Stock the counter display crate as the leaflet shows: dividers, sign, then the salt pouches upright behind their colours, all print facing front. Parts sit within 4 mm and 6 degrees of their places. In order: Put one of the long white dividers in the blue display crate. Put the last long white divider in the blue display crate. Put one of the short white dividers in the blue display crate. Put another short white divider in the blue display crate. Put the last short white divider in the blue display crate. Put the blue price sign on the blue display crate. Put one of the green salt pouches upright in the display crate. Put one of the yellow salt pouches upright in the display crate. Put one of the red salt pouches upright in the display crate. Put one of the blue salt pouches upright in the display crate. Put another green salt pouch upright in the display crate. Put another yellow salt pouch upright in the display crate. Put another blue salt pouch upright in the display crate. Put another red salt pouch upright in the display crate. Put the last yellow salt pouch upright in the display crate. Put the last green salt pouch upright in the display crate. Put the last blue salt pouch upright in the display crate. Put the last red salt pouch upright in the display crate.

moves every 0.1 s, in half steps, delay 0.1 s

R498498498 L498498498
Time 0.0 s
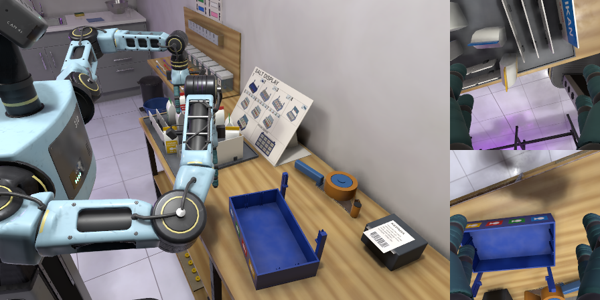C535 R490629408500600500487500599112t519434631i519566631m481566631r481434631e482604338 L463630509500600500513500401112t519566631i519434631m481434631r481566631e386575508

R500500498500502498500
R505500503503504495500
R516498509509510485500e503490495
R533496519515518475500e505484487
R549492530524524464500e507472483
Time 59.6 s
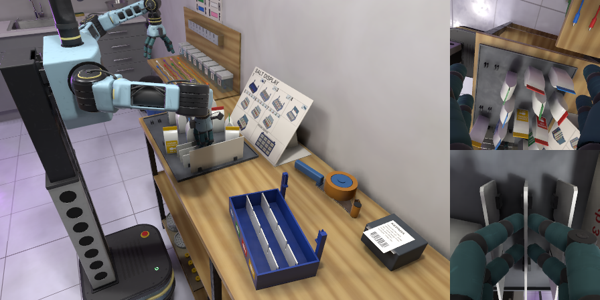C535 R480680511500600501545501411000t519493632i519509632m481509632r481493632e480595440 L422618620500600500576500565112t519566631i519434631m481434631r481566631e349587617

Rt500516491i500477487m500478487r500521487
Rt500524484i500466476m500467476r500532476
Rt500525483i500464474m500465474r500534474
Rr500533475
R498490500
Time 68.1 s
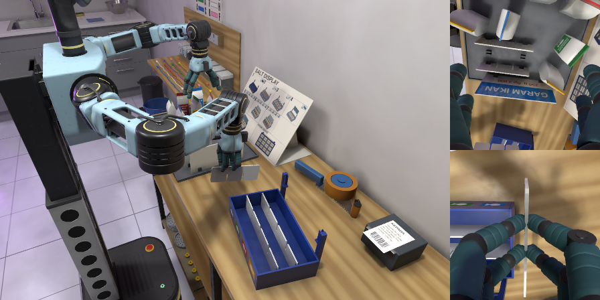C535 R506652434493600499474500597000t519495630i519508631m481507630r481494630e472587369 L481625523500600500583500556112t519566631i519434631m481434631r481566631e423586570

B500437500
B500438500
B500440500
B500444500
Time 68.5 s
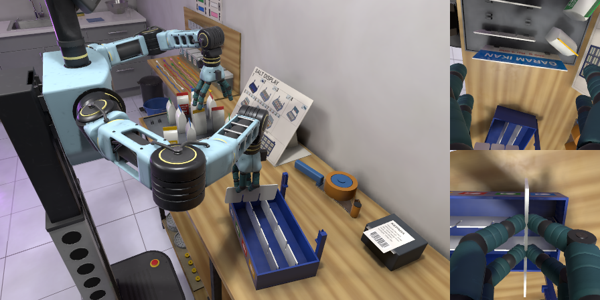C535 R519652408493600499474499597000t519495630i519508631m481507630r481494630e487587340 L495625497500600500583500556112t519566631i519434631m481434631r481566631e437586541

B500449500
B500455500
B500461500
B501469500
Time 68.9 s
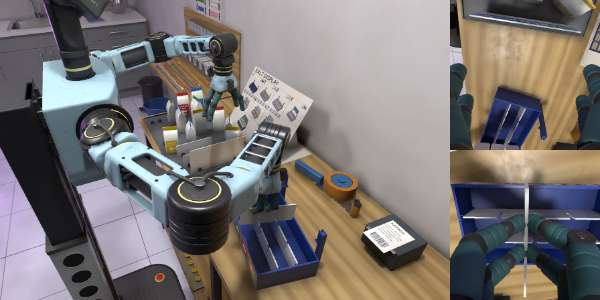C535 R527652391493600499474499597000t519495630i519508631m481507630r481494630e494587326 L503625480500600500583500556112t519566631i519434631m481434631r481566631e443586527

B501478500
B500488500
Ri500463471m500465473r500532477
hold
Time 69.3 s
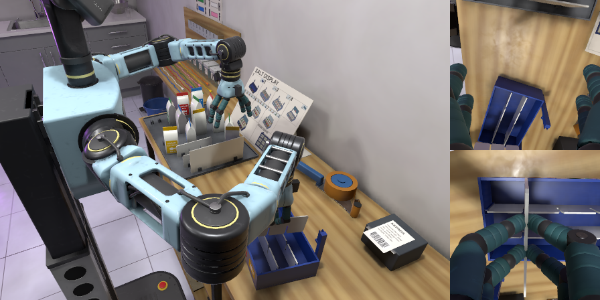C535 R532652382493600499474499597000t519495630i519508631m481507630r481494630e498587317 L508625471500600500583500556112t519566631i519434631m481434631r481566631e448586518

hold
hold
hold
hold
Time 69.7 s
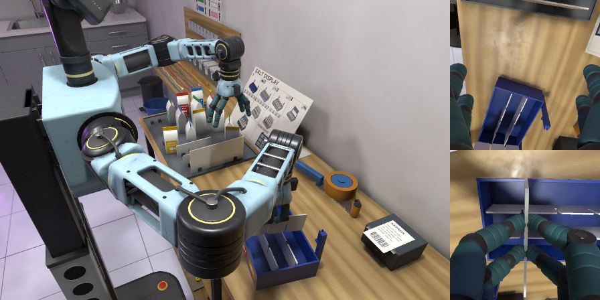C535 R532652383493600499474499597000t519495630i519508631m481507630r481494630e498587317 L507625472500600500583500556112t519566631i519434631m481434631r481566631e448586518

hold
hold
R498512502499500494500 L496498501
R498530498498500489500 L498498498
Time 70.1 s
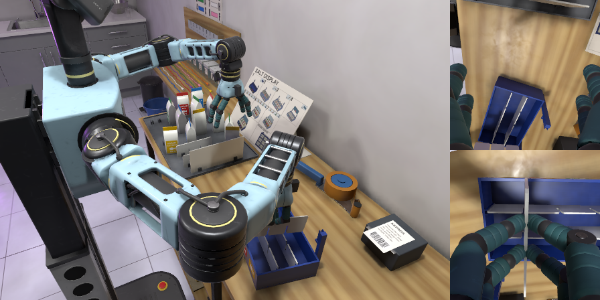C535 R532652382493600499474499597000t519495630i519508631m481507630r481494630e498587317 L507625471500600500583500556112t519566631i519434631m481434631r481566631e448586518

R501542496496500487500
R501542496497500485500 L499498496
R498528498
hold
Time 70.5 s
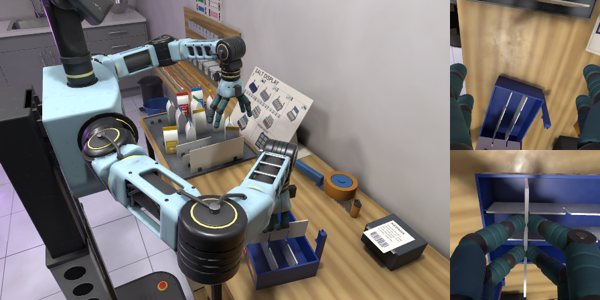C535 R532659382501600497474503596000t519495630i519508631m481507630r481494630e498588317 L507625471500600500583500556112t519566631i519434631m481434631r481566631e449586518

hold
hold
L498500500
hold
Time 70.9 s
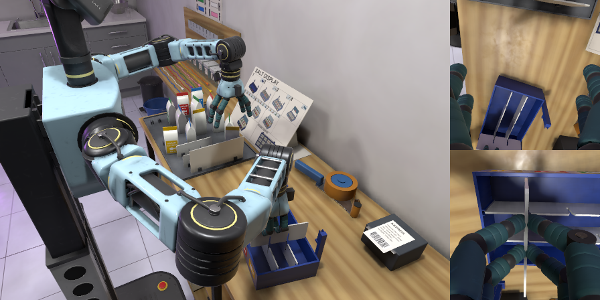C535 R532660382502600497474503597000t519495630i519508631m481507630r481494630e497589316 L507625471500600500583500556112t519566631i519434631m481434631r481566631e449586518

R498500502504500501500
R500502502508500502500
hold
R498500500
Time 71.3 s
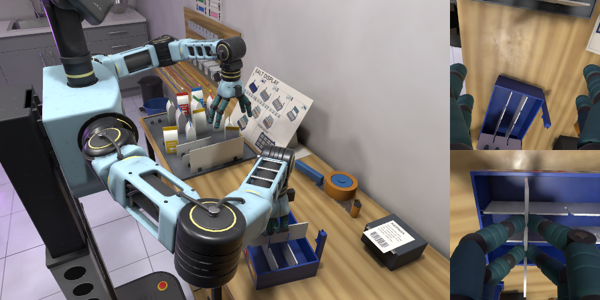C535 R533660382501600500474501597000t519495630i519508631m481507630r481494630e497589316 L507625470500600500583500556112t519566631i519434631m481434631r481566631e449586517

hold
hold
hold
R498508502500500502500
R498518500497500504500
